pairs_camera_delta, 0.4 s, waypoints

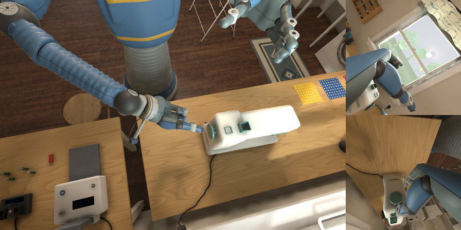R 89 49 717, 95 28 15, -13 -9 99, 60, tips 27 16 198, 27 134 200, 11 70 120, -18 65 107. L 234 -228 457, -42 82 -38, -90 -41 11, 154, tips 26 17 196, 37 -167 199, 7 -168 200, -22 -169 194. Camera 1722, 5 -35 -94

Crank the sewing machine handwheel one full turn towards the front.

R: position x=+66 y=+21 z=+23 rotation rx=+2.8 ry=-0.2 rz=-0.6 grip=-8 thumb thumb_x=+0 thumb_y=+5 thumb_z=+0 index index_x=+0 index_y=-6 index_z=+0 middle middle_x=+0 middle_y=+0 middle_z=+0 ring ring_x=+0 ring_y=+0 ring_z=-1 | L: position x=+1 y=+1 z=+0 rotation rx=-0.1 ry=+0.1 rz=+0.0
